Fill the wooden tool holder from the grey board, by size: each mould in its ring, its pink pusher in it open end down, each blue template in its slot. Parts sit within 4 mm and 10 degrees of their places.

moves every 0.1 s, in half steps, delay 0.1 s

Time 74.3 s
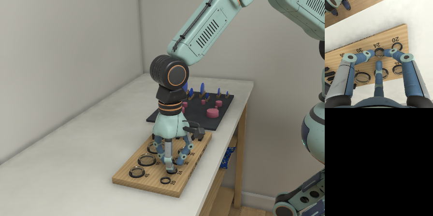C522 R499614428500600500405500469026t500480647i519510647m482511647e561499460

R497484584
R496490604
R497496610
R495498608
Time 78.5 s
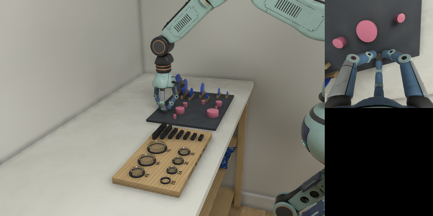C522 R495619538500600500405500469017t500485647i514508646m485509646e560505513

R498462465
R499462436
R498472409
R500482395
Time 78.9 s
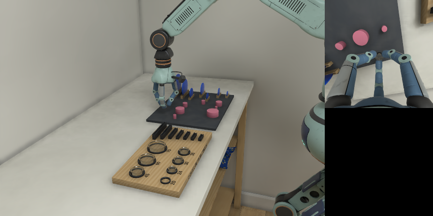C522 R495612525500600500405500469017t500485647i514508646m485509646e563498506

R499490389
R498494391
R499496389
R499496389
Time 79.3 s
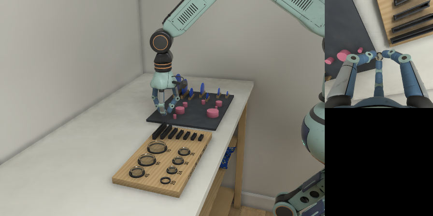C522 R495610501500600500405500470017t500485647i514508646m485509646e563494495

R499498389
R498496391
R499496389
R499498392
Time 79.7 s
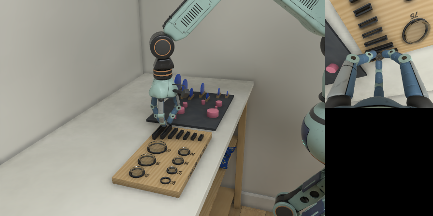C522 R495609476500600500405500469017t500485647i514508646m485509646e563493483

R499498392
R498496391
R499496392
R499496389
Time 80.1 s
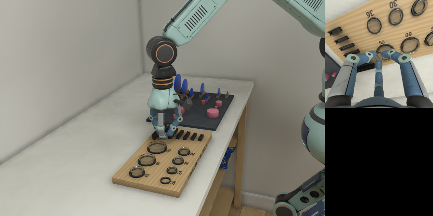C522 R495609452500600500405500469017t500485647i514508646m485509646e562495472

R499496392
R498498391
R499502392
R499508399
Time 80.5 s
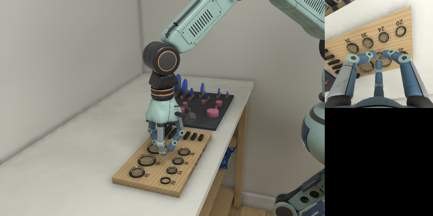C522 R495608427500600500405500469017t500485647i514508646m485509646e561500460

R498518415
R499524442
R500526472
R499522492
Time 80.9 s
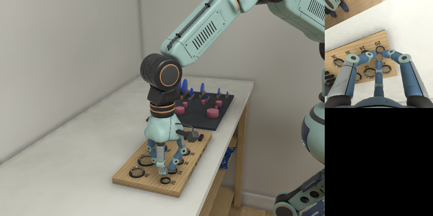C522 R495613414500600500405500470017t500485647i514508646m485509646e559506452

hold
hold
hold
hold
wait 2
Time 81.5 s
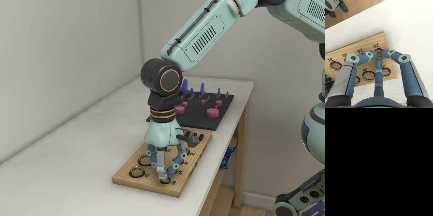C522 R495614414500600500405500469017t500485647i514508646m485509646e559507452

R500502500
hold
R500502500
R502506501
R502512501
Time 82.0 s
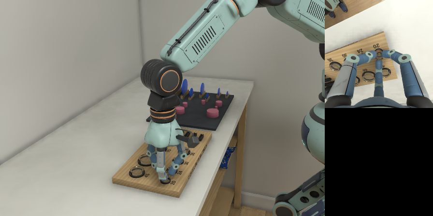C522 R495615414500600500405500469017t500485647i514508646m485509646e559507452

R500514503
R499512502
R500508500t500504498i496499499m504498499
Rt500502499i498499499m502499499
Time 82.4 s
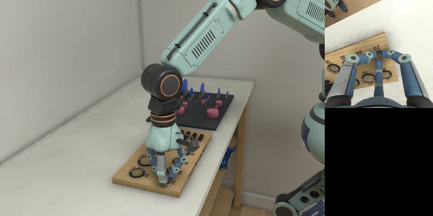C522 R495618414500600500405500469017t500485647i514508646m485509646e558509452

R500502500t500501500i499500500m501500500
R500502500t500498500i502501500m499501500
Rt500496500i503501500m497501500
Rt500497500
